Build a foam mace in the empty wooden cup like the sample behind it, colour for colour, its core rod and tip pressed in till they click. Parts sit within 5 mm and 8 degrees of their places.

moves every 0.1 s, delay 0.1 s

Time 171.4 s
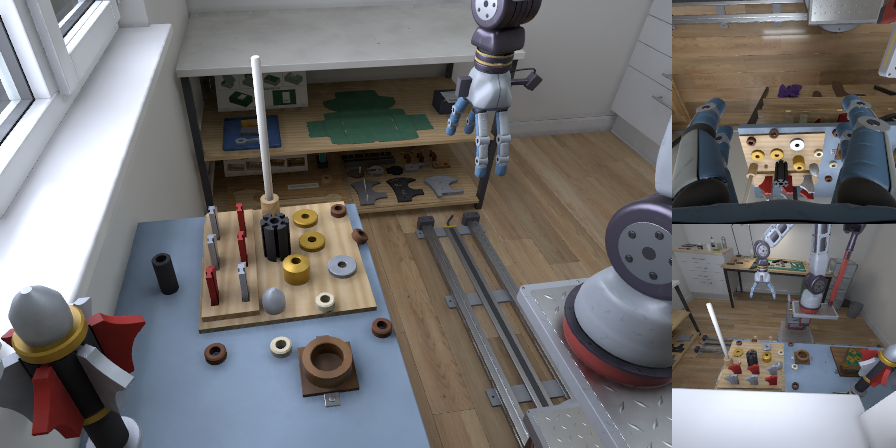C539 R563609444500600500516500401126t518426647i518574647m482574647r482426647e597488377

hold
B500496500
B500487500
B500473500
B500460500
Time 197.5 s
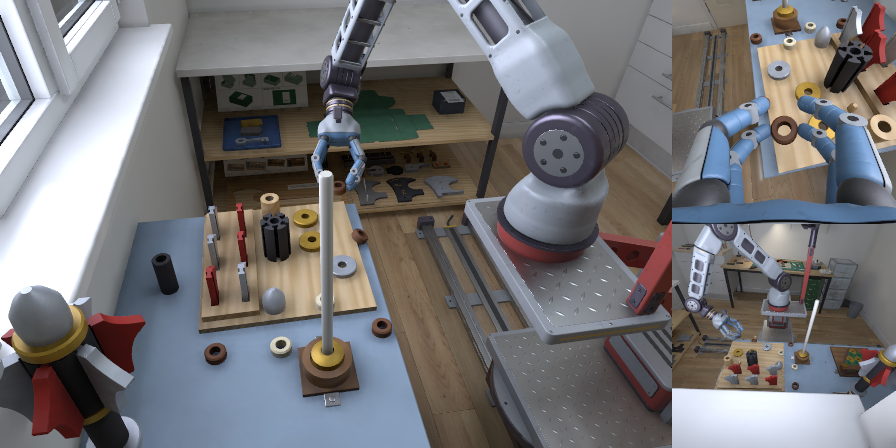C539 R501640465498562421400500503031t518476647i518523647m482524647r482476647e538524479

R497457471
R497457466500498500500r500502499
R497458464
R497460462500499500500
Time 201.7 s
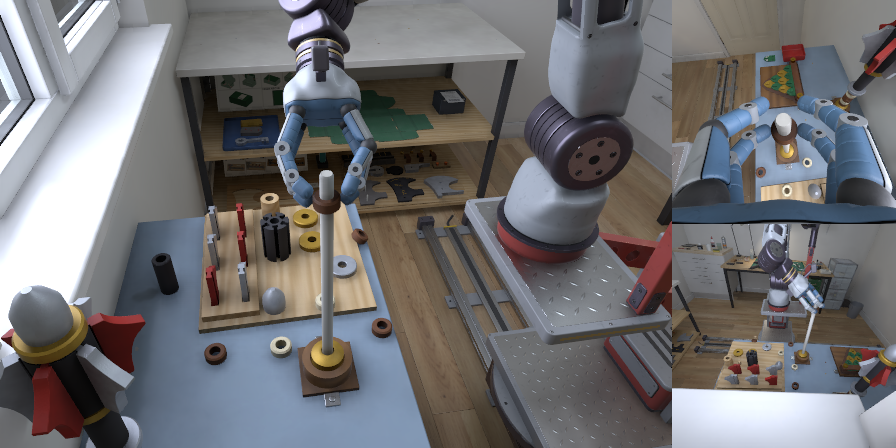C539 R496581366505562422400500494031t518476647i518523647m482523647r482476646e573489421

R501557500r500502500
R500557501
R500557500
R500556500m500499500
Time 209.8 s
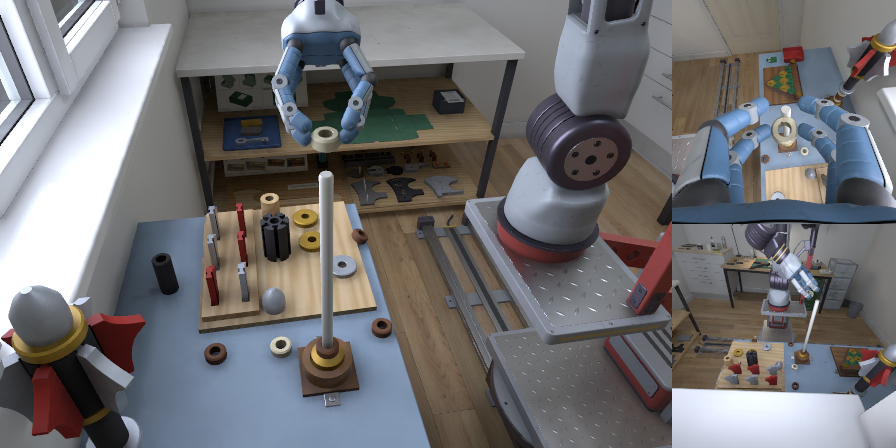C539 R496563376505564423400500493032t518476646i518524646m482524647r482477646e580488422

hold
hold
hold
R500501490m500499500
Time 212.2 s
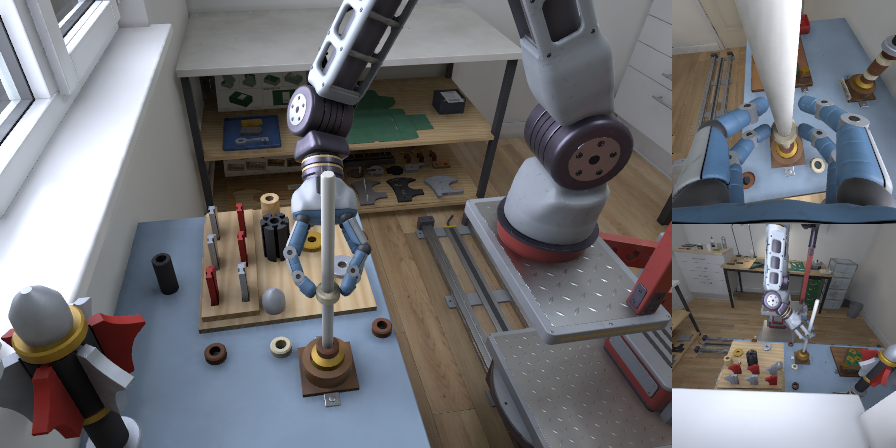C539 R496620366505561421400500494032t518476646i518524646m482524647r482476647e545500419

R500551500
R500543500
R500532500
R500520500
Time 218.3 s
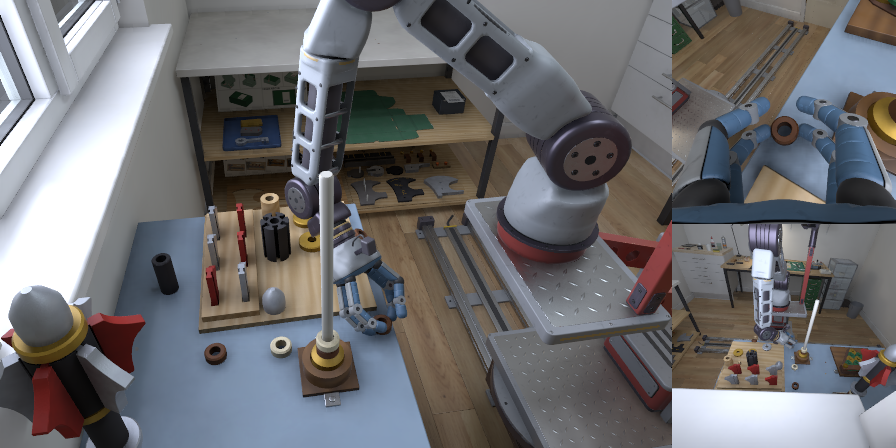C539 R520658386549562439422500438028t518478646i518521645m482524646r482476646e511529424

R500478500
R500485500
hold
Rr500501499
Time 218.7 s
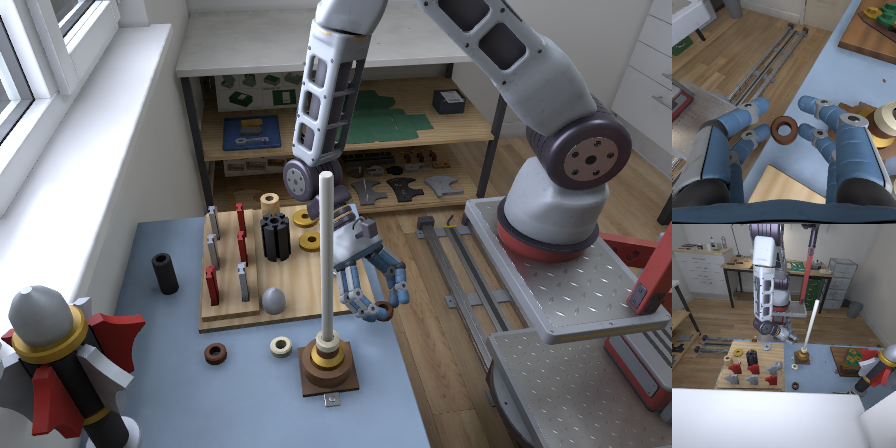C539 R520650386549562439422500438031t518476647i518524647m482524647r482475647e517522423

hold
Rr500502499
Rm500498500
R500498500
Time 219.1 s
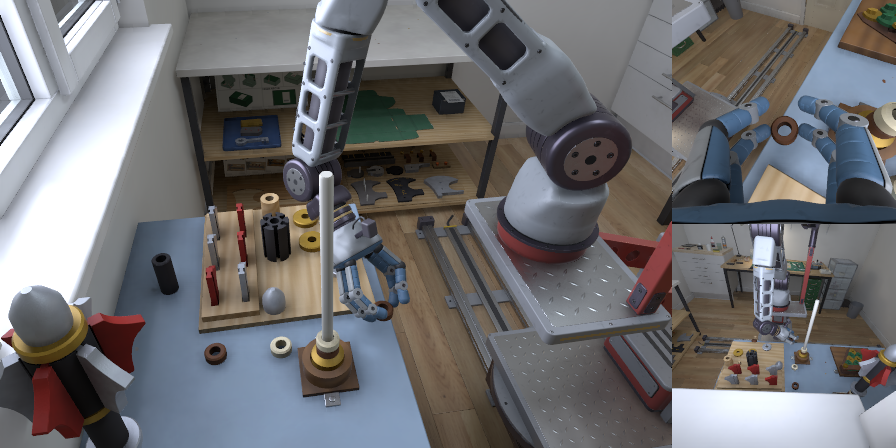C539 R520651386549562439422500437031t518476647i518524647m482524647r482476646e517522423

R500493500
R499485500500501500500
R497473500500502500500
R495462500500504500500
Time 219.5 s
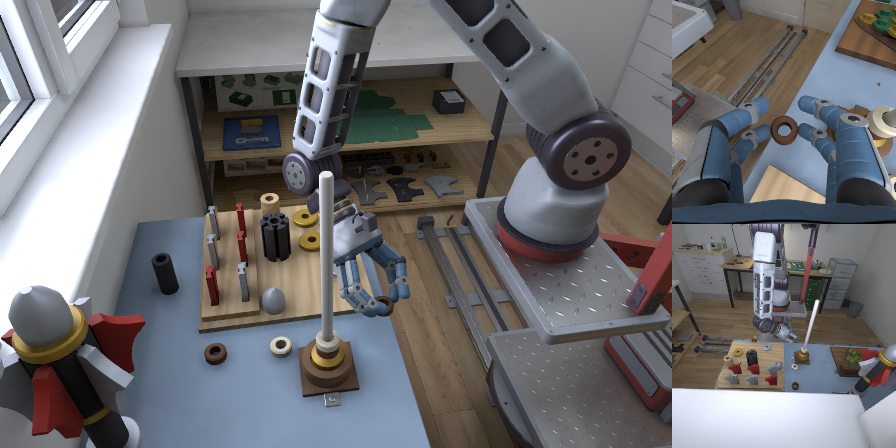C539 R520646386548562438421500438031t518476647i518524647m482524647r482476646e520519424

R492453500500507500500r500502500
R489448500500509500500
R486446500500510500500
R485447500500511500500
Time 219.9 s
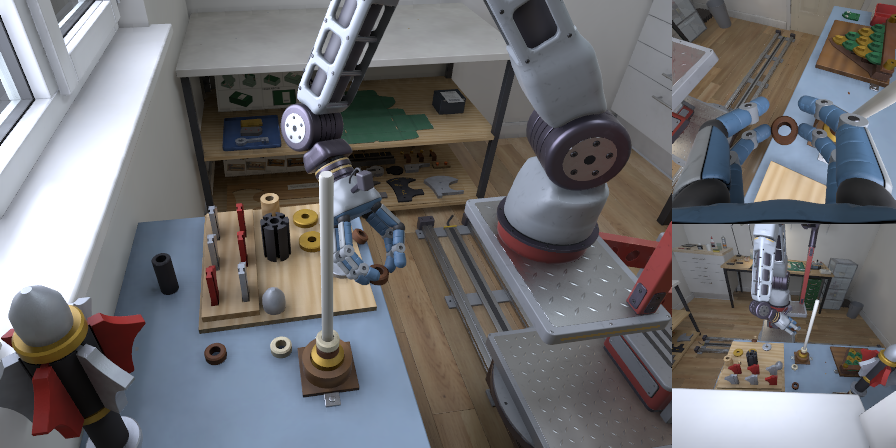C539 R516626386541563434415500447031t518476647i518524647m482524647r482476647e534507425

R484447500500511500500
R484447499500512500500
R484447498500512500500
R484447498500512500500
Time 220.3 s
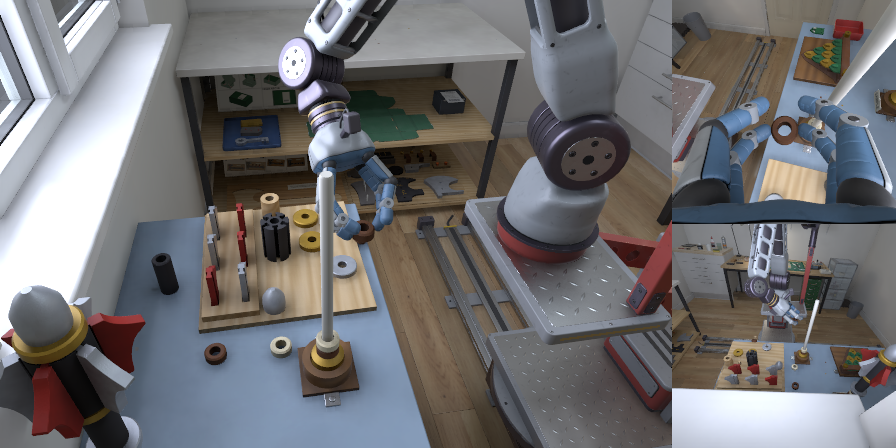C539 R509603385530563428407500462031t518476647i518524647m482524647r482476647e553496425

R483447497500512500500m500498499
R484448496500512500500
R484448494500512500500
R485450491499512500500
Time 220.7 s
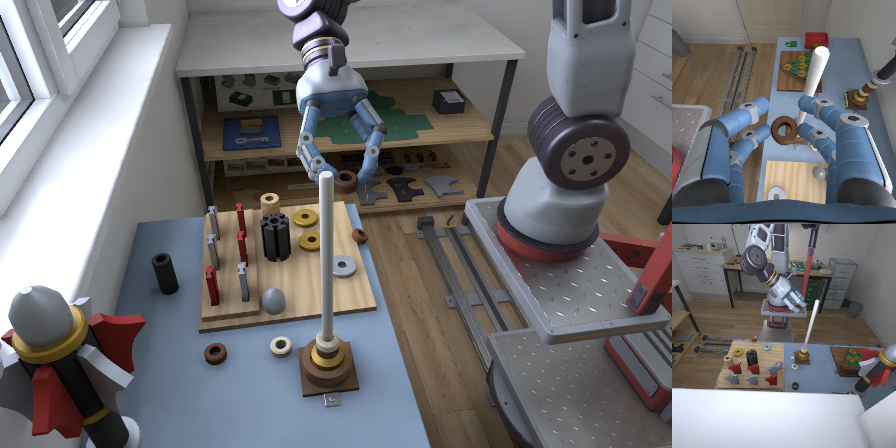C539 R502581384516564425402500479031t518476647i518524647m482524646r482476647e569490424

R487456487499510500500
R489466484500508500500
R494480485500505500500
R498491488
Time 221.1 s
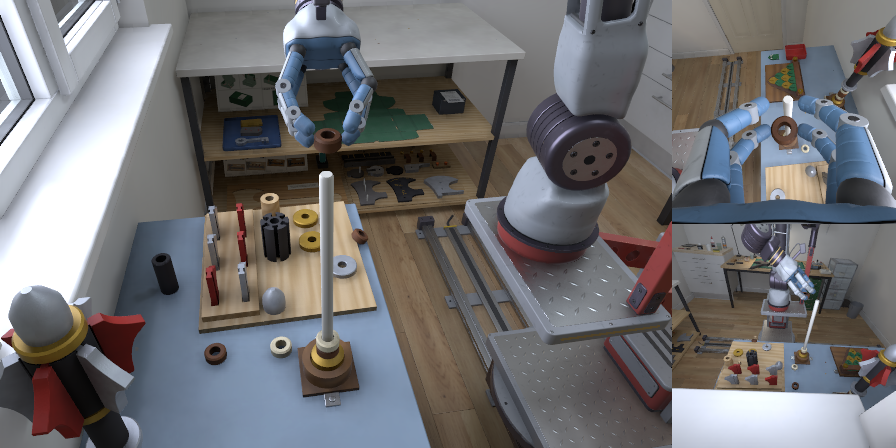C539 R496564378506564423400500492031t518476647i518524647m482523646r482476647e579488423

hold
R499500498500501500500m500499500
hold
hold
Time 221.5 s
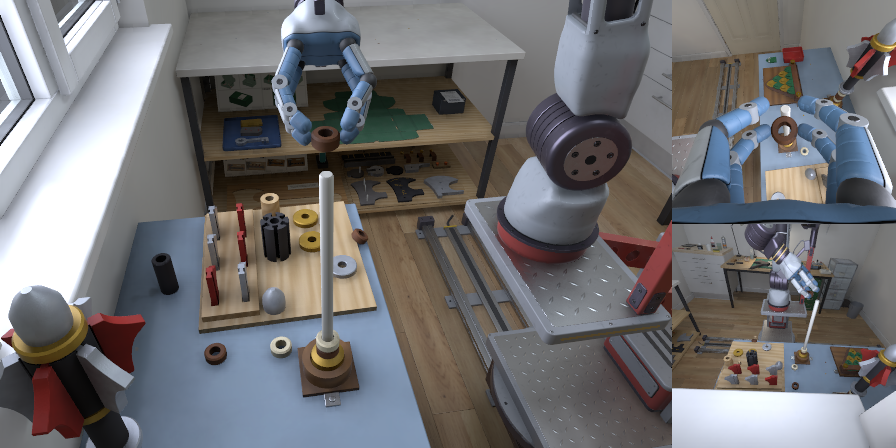C539 R496563376505564423400500494031t518476647i518524647m482524646r482476647e580488422

hold
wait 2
R501500491
R501501482
R502502477
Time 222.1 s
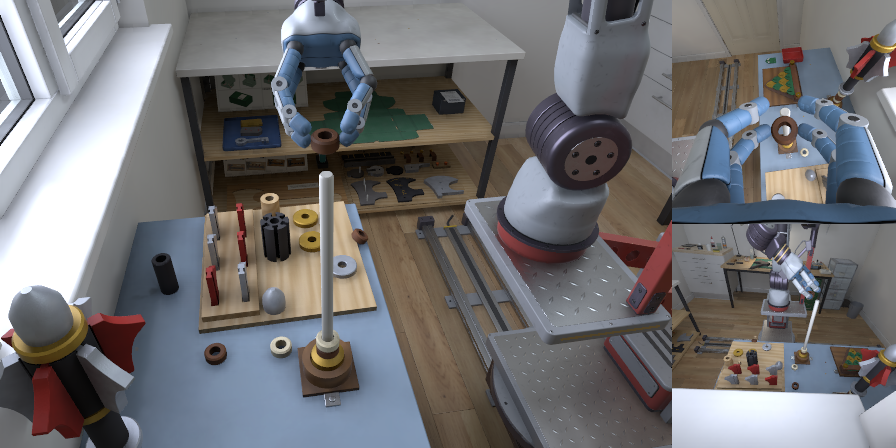C539 R496563373505564423400500494031t518476647i518524647m482524646r482476647e581488422

R501504480
R501506486
R500507493
R500507497
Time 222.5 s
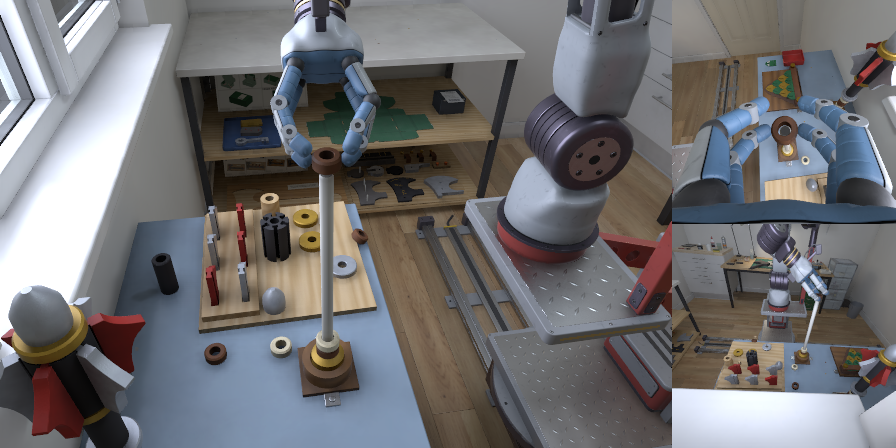C539 R496565366505564423400500494031t518476647i518524647m482524646r482476647e580488421

R500508499m500498500
R500511500
R500515500r500501499
R500524500499500500500
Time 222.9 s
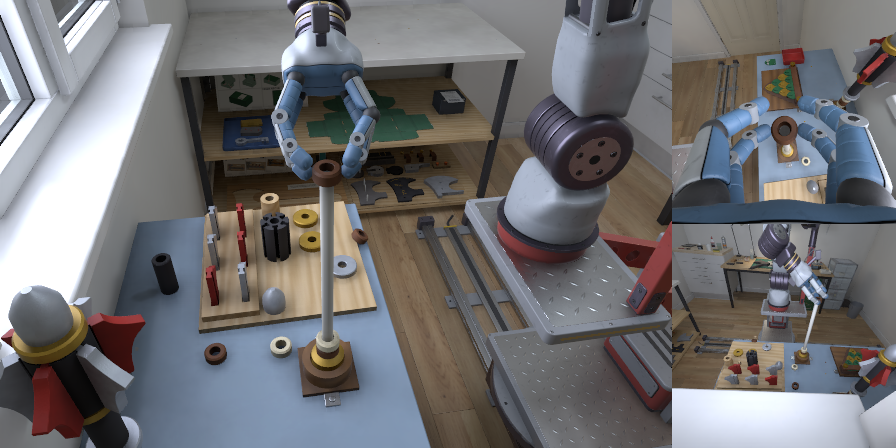C539 R496569366505564423400500494031t518476647i518524647m482524647r482476647e579488421

R500534501
R500544501498500500500m500499500r500501500
R500550500
R499553500499500500500
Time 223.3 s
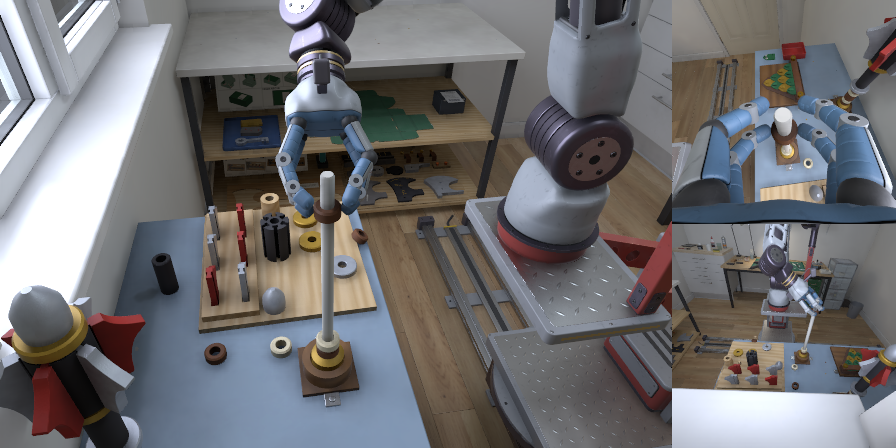C539 R496584366505562422400500494031t518476647i518524647m482524647r482476646e571490420

R500552501
R500552501
R500552500
R499553500
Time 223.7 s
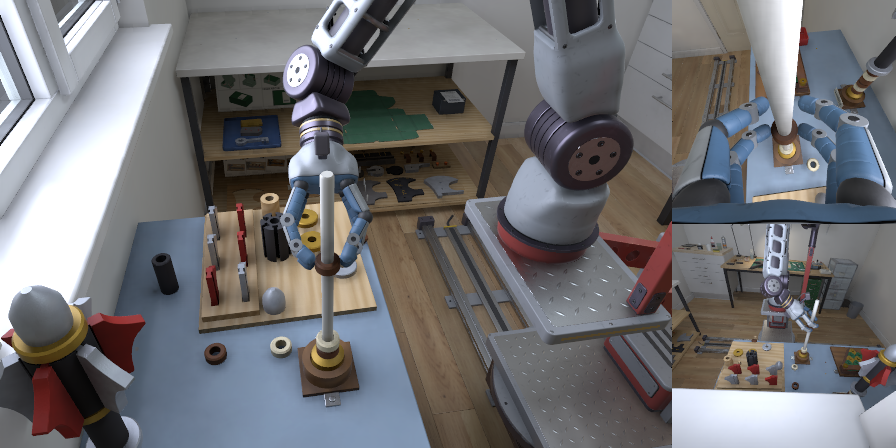C539 R496607366505561421400500494031t518476647i518524647m482524647r482476646e556495419

R500552500r500501500
R500551500
R500548500m500499499
R500539500
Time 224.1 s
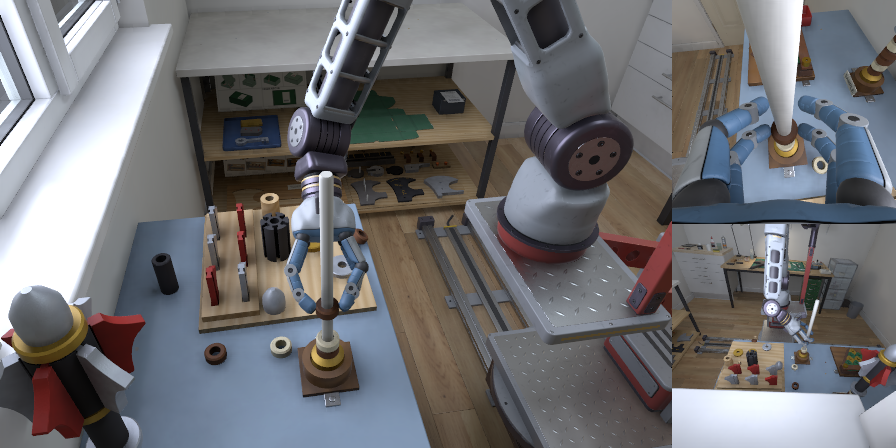C539 R496629366505561421400500493031t518476647i518524647m482524647r482476646e537504418

R500529501
R500518501r500501500
R500511500
hold
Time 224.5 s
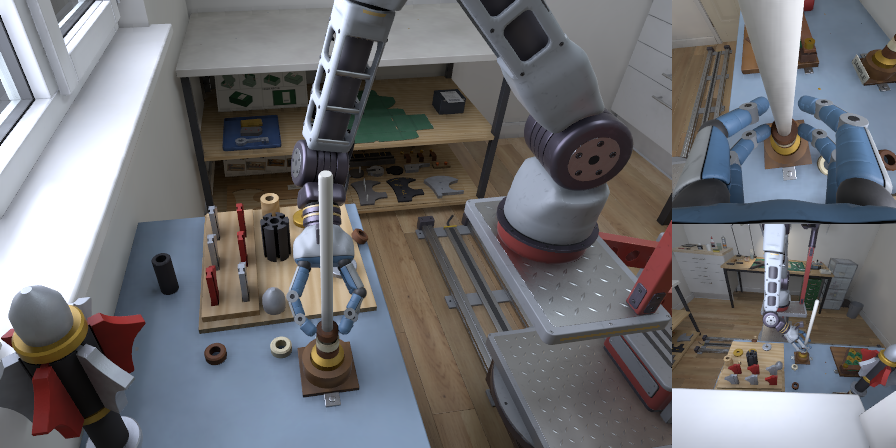C539 R496640366505561421400500494031t518476647i518524647m482524646r482476647e527513418

R500502500m500499500
hold
R500500500
hold
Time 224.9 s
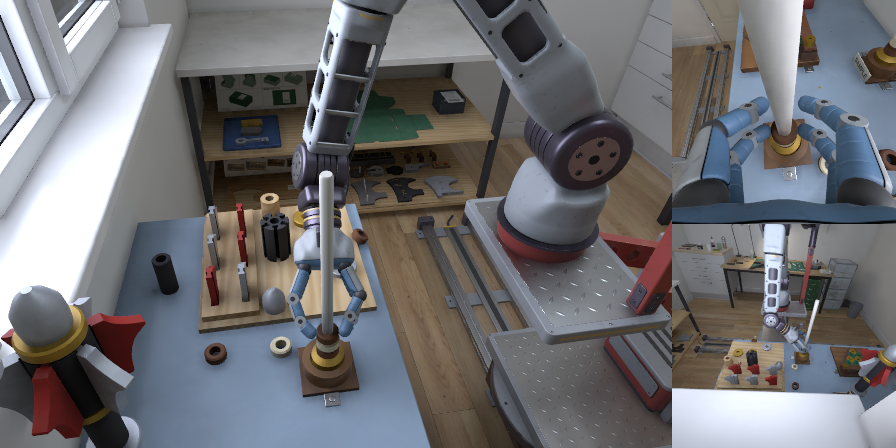C539 R496641366505561421400500494031t518476647i518524647m482524646r482476647e526514417

hold
Rm500499500
R500500499r500502500
hold
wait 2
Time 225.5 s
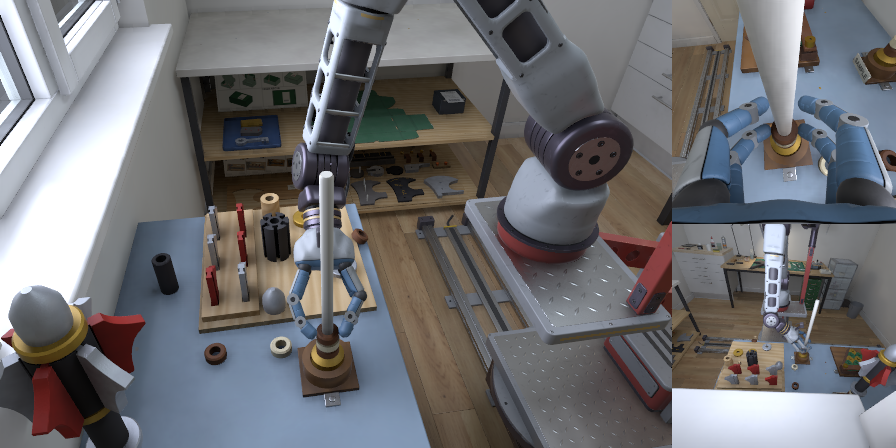C539 R496640365505561421400500494031t518476647i518524647m482524647r482476647e526513417

Rt500497500i500503500m500502500r500498500
R500500501t500493500i500507500m500507500r500493500
R500497505t500490500i500510500m500511500r500488500
R499493510t500489500i500511500m500512500r500488500
R499485519t500489500i500511500m500511500r500488500
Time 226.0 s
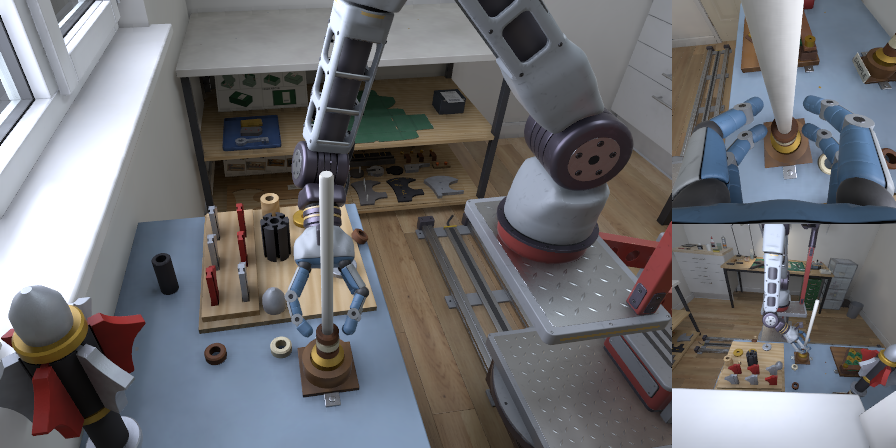C539 R496640367505561421400500494047t518468647i518531647m482532647r482468647e526513418

R497481525t500491500i500510500m500509500r500491500
R488484527502496500500m500506500
R477492523504493500500
R464502514507490501500
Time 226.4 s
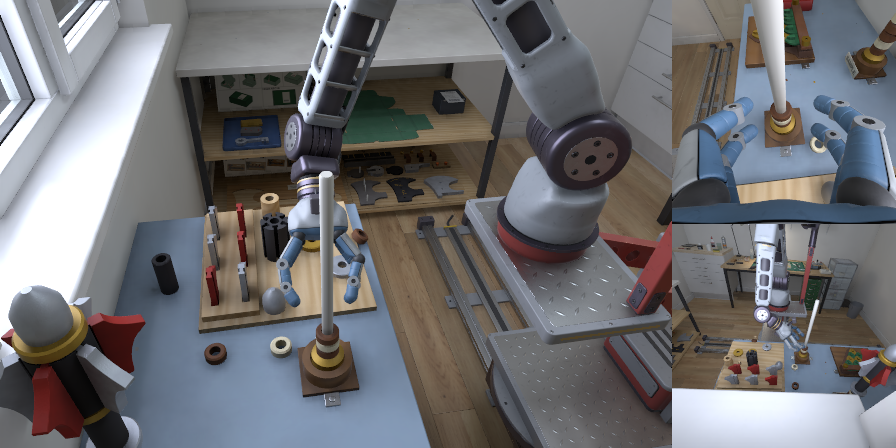C539 R493633377508563423400500490068t518458647i518542647m482542647r482458647e530509424

R454511504509489502500
R449516494511490502500
R449516488511493502500
R450517482512495503500
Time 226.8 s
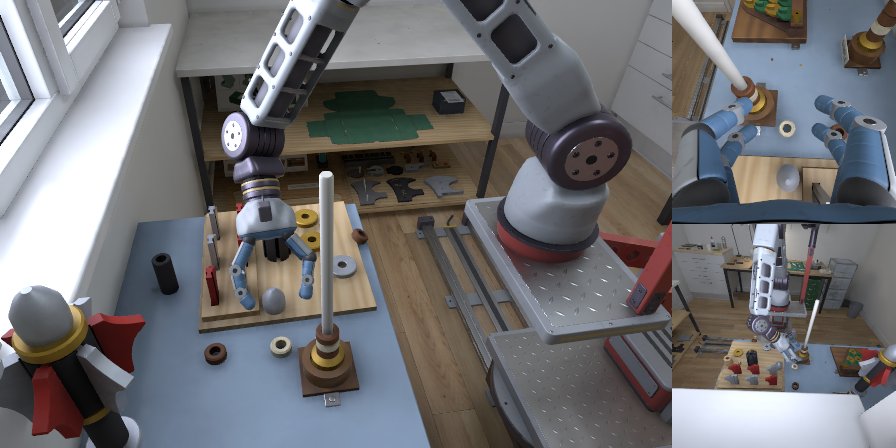C539 R474638378517573434403500476069t518458647i518542647m482542647r482458647e522516422

R452518481512495504500
R458519483510496504500
R466521487507497503500
R479518493505498502500
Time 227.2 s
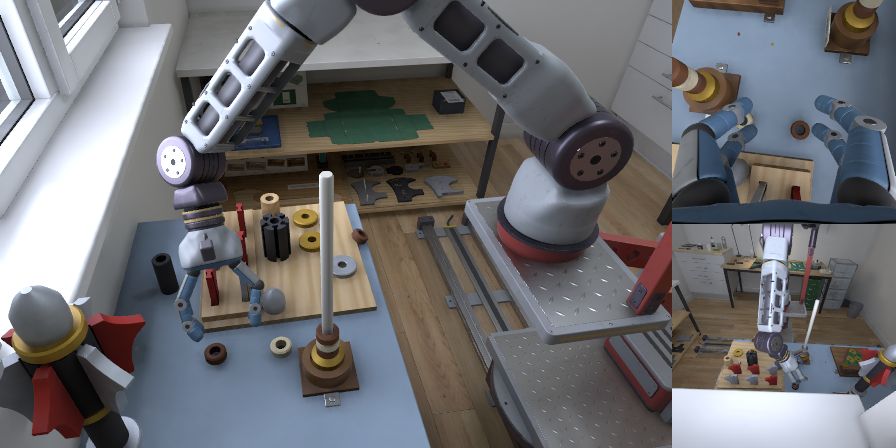C539 R455646372518583447405501469069t518458647i518542647m482542647r482458647e513527413

R490514497
R497507499
hold
R501500500500500501500
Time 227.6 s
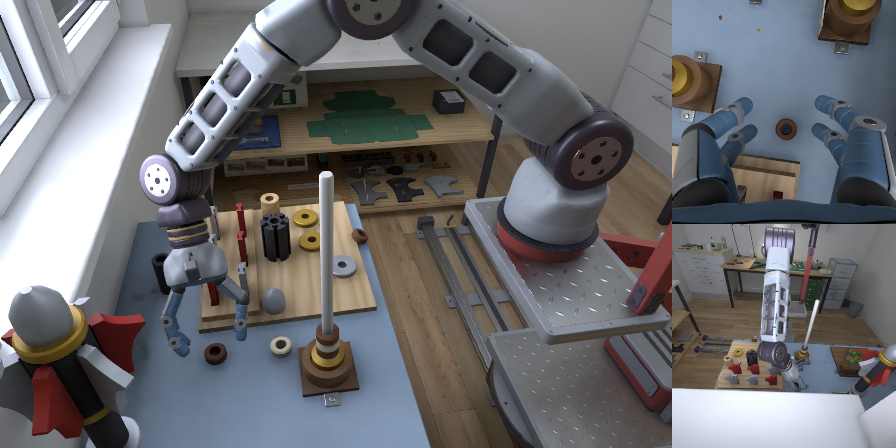C539 R451651370518585450405501468069t518458647i518542647m482542647r482458647e508534411

R500500500
hold
hold
hold
R499508501t500503500i500497500m500497500r500503500
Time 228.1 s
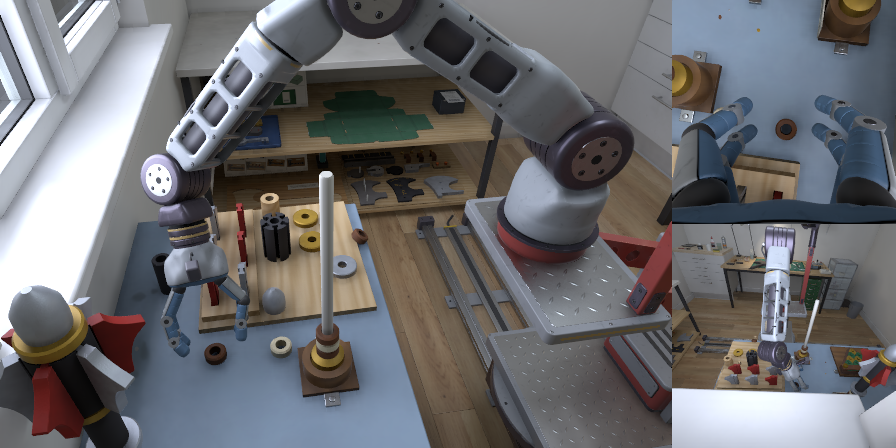C539 R451651370517585450405500468069t518458647i518542647m482542647r482458647e509533411

R498516501t500507500i500493500m500493500r500507500
R498523501t500510500i500490500m500490500r500510500
R499524501t500511500i500489500m500489500r500511500
R499520501t500511500i500488500m500488500r500511500
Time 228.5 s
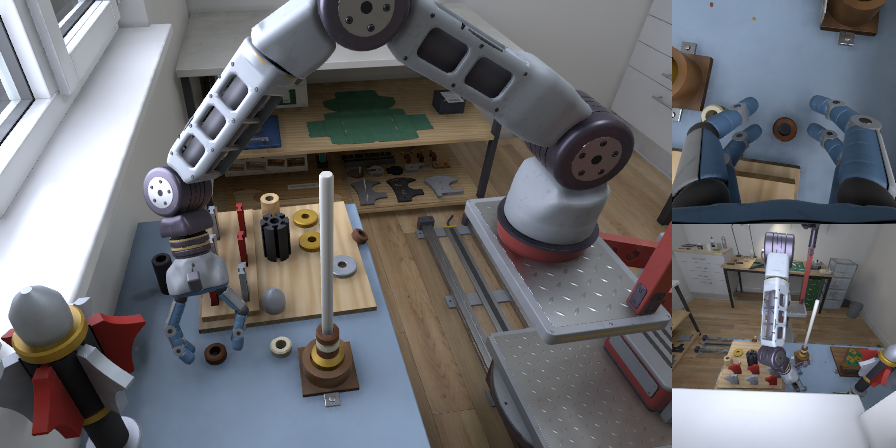C539 R450658371517585450405500468053t518466647i518535647m482535647r482465647e506537411

R500514500t500503499i500497499m500497499r500503499
R500507500t500505499i500494499m500494499r500507499
Rt500503500i500498500m500498500r500503500
Rt500501500i500499500m500499500r500501500
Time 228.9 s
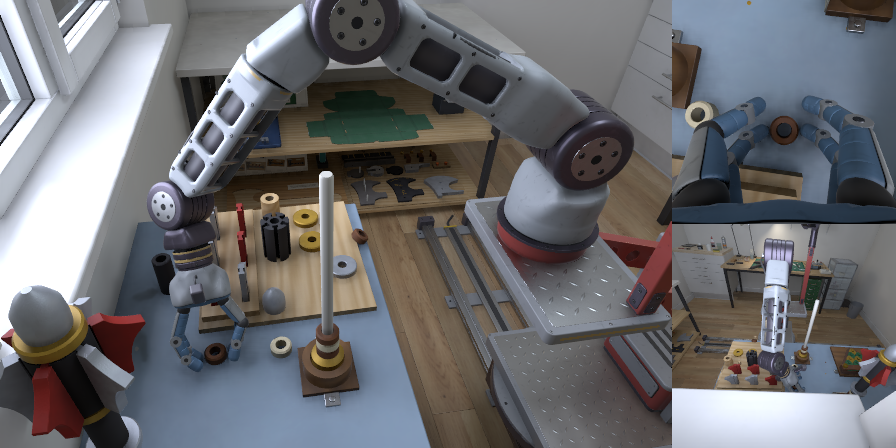C539 R450663371517585450405500468037t518474646i518527646m482527646r482474646e504541410

Rt500503499i500495499m500495499r500505499
Rt500503499m500494499
R500499500i500495499m500495499r500505499
R500497500
